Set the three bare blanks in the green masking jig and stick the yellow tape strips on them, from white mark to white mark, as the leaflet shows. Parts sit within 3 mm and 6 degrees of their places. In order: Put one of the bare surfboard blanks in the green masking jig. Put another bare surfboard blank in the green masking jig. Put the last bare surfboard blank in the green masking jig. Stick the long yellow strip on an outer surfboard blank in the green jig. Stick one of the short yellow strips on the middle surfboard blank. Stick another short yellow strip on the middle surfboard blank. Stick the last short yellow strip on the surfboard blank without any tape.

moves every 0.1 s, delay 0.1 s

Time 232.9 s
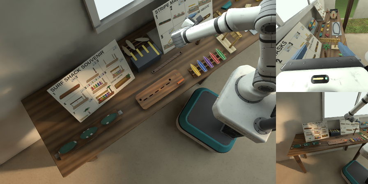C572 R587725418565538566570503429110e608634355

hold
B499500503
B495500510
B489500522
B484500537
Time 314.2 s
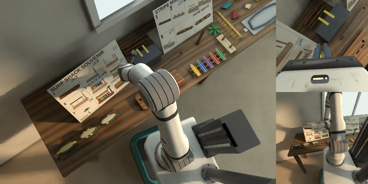C572 R493762369511585551596503474012e514635294

R482505472499521501500
R482505472499521500500
R482505473500521501500
R481505473500521501500
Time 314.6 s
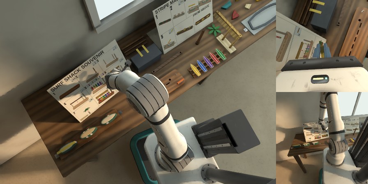C572 R486764357525586545584504447012e507636291

R481505473499521501500
R481504472499521501500
R481505472499520501500
R480505472500520501500
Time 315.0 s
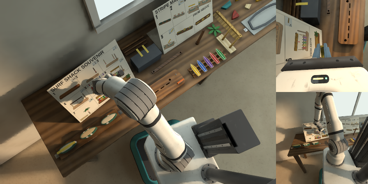C572 R479766346536586536565505424012e498639289

R480505472499521501500
R480504472499521501500
R479504472499521501500
R479505472499521501500
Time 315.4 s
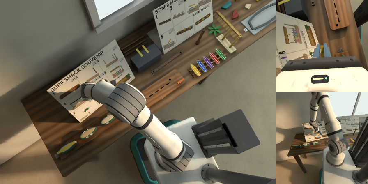C572 R471768335544587524540505409012e491643287

R479505472499521501500
R479504473499521500500
R478504472499521500500
R477504472499521500500
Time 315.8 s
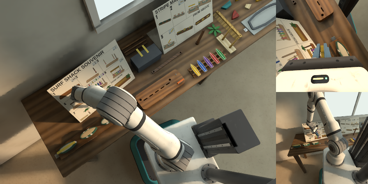C572 R462769323548587510512505401012e485647286

R477504472499521501500
R478504473499521501500
R478504473499520500500
R477504473499521500500
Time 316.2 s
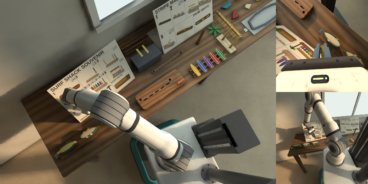C572 R453771312549587495482504402012e479650285

R476503473499521500500
R476504473499521499500
R476504473499521499500
R475504473499521499500
